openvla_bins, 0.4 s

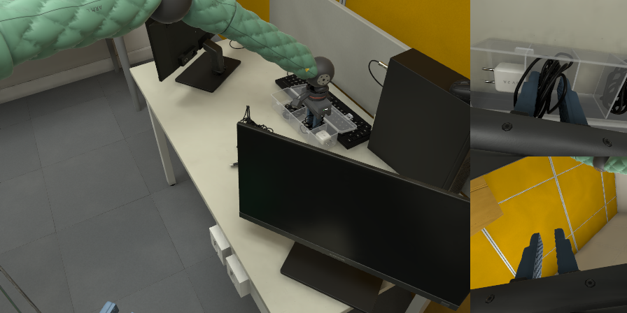R -117 168 412, 40 -69 60, -92 -33 23, 17. L 258 -107 1351, 5 69 72, -39 -65 65, 25. Camera 951, -5 -69 -72

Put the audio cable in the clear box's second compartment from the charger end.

128 128 128 128 128 128 40 127 123 124 128 127 127 58
